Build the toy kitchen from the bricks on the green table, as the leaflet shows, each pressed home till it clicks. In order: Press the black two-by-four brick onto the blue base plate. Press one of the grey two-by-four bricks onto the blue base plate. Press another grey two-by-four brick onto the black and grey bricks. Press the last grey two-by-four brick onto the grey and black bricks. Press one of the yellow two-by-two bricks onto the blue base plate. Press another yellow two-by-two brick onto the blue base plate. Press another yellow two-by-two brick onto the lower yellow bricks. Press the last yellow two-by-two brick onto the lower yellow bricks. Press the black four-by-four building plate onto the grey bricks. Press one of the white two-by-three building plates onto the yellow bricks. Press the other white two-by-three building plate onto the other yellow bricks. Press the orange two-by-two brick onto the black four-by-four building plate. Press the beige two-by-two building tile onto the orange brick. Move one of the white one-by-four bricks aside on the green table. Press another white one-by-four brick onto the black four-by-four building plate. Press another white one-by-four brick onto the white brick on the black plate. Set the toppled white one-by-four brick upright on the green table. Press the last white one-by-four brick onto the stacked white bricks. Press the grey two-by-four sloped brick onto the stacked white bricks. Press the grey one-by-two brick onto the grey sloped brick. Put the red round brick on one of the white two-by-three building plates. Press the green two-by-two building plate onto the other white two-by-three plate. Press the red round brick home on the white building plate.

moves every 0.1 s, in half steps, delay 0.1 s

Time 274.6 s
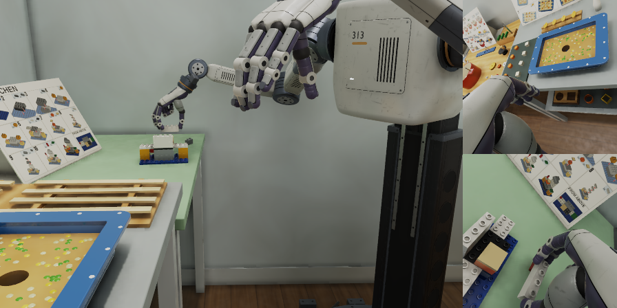C515 R450567605500600499401500487052t516513624i524575625m505585625r490543556l478542551e552539618 L520516381500600500582500558096t515512623i521394624m504394625r487393622l472396602e604514371

R490474397
R490492403500502500500
R492514429
R497528460t498518497
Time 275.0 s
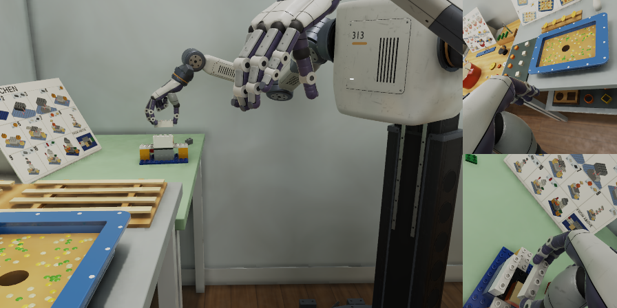C515 R448563586501600499401500489052t516513624i524576625m505585625r490543556l478542551e546537617 L520516381500600500582500558096t515512623i521394624m504394625r487393622l472396602e604514371

R499524484
hold
hold
hold
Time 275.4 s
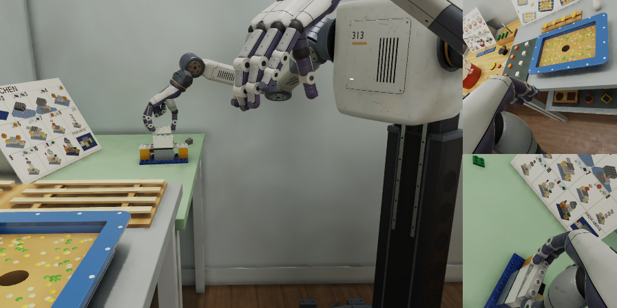C515 R448567582500600499401500489052t515513624i524575625m505585625r490543556l478542551e546538617 L520516381500600500582500558096t515512623i521394624m504394625r487393622l472396602e604514371

R504500498502488504500
R506500498504476506500
R506502498504480504500
R502504500
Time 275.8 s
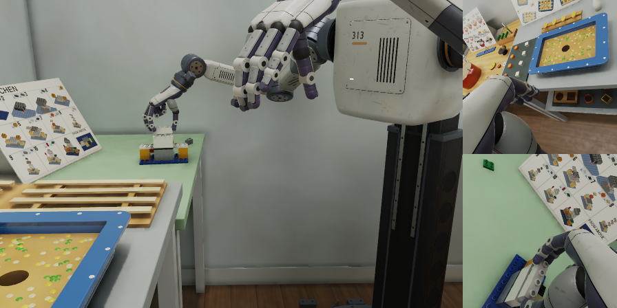C515 R449567582498600501403498478052t515513624i524575625m505585625r490543556l478542551e548538617 L520516381500600500582500558096t515512623i521394624m504394625r487393622l472396602e604514371

hold
hold
hold
R500500500502500502500
R500502500e504494504
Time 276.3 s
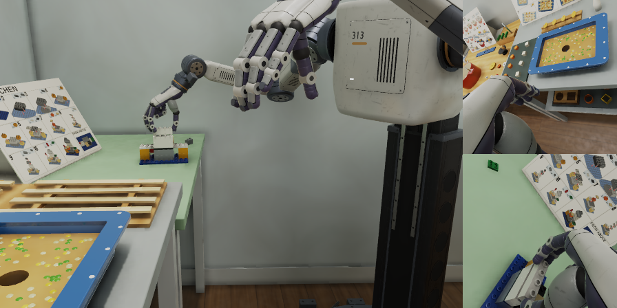C515 R449567582498600501403498478052t515513624i524575625m505585625r490543556l478542551e548538617 L520516381500600500582500558096t515512623i521394624m504394625r487393622l472396602e604514371

R502506498
R500506500
R500506500
hold
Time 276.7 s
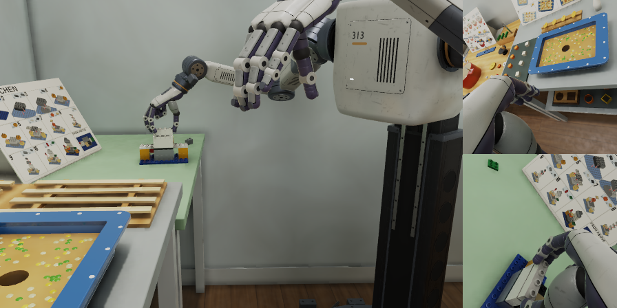C515 R449568582497600502403497478052t515513624i524575625m505585625r490543556l478542551e548538617 L520516381500600500582500558096t515512623i521394624m504394625r487393622l472396602e604514371

hold
R500504500t499526495i499495500m501480496
R500510500t499528494
R500516500t500530494i499493499m501477495
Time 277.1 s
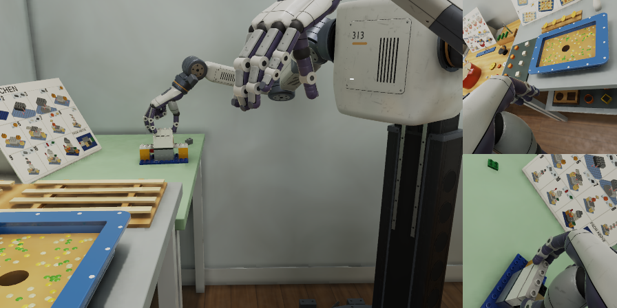C515 R449568582496600502403497478051t515514624i524573625m505586625r490543556l478542551e549538617 L520516381500600500582500558096t515512623i521394624m504394625r487393622l472396602e604514371

R500520500
R500522500
R500522500i499497500m501476495
R500522502
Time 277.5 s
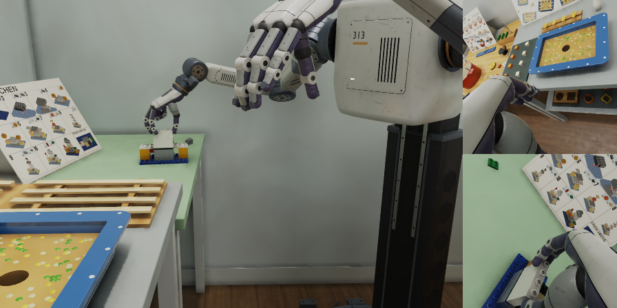C515 R449569582496600502403496478050t514514624i524571625m505585625r490543556l478542551e549538617 L520516381500600500582500558096t515512623i521394624m504394625r487393622l472396602e604514371

R500524502
R500526502
Rt503530493i499493498m500480496
hold
hold
